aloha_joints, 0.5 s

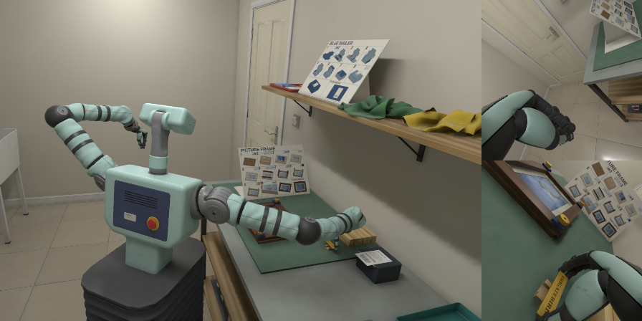R joints 17 80 -10 60 141 -80 -50, 439 -601 866, 1 0 -100, 77 64 0, 65, tips 13 1 105, 20 79 105, 5 79 105. L joints 35 140 -18 120 139 -53 35, 411 361 1155, 1 0 -100, -100 3 -1, 0, tips 12 -36 104, 20 -41 105, 6 -43 105. Torso joints 221. Base. Camera -826 -658 1635, 88 35 -33, 38 -92 5
[0.619, 2.447, -0.312, 2.101, 2.421, -0.917, 0.616, 0.00, 0.012, -0.036, 0.104, 0.020, -0.041, 0.105, 0.006, -0.043, 0.105, 0.290, 1.405, -0.174, 1.043, 2.466, -1.404, -0.864, 0.81, 0.013, 0.001, 0.105, 0.020, 0.079, 0.105, 0.005, 0.079, 0.105, 0.221, 0.000, 0.000, 0.000]

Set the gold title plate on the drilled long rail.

[0.616, 2.446, -0.312, 2.102, 2.417, -0.914, 0.617, 0.00, 0.012, -0.039, 0.103, 0.019, -0.040, 0.105, 0.006, -0.041, 0.104, 0.105, 1.564, -0.021, 1.313, 2.509, -1.333, -0.695, 0.62, 0.013, 0.014, 0.105, 0.020, 0.072, 0.106, 0.005, 0.072, 0.105, 0.222, 0.000, 0.000, 0.000]
